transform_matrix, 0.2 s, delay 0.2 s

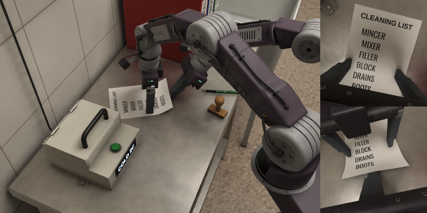R 504 285 17, 12 56 -82, 98 -21 0, 0. L 522 366 13, 1 5 -100, 98 -21 0, 104. Camera -244 612 856, 63 -24 -74, -36 -93 0
right matrix: 0.174 0.977 0.121 0.504 0.798 -0.212 0.564 0.285 0.577 -0.002 -0.817 0.017; gripper: 0.000
left matrix: 0.205 0.979 0.011 0.522 0.977 -0.205 0.051 0.366 0.052 0.000 -0.999 0.013; gripper: 0.104

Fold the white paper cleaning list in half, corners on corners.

right matrix: 0.174 0.977 0.120 0.504 0.798 -0.211 0.564 0.285 0.576 -0.002 -0.817 0.017
left matrix: 0.205 0.979 0.010 0.523 0.977 -0.205 0.051 0.369 0.052 0.000 -0.999 0.028
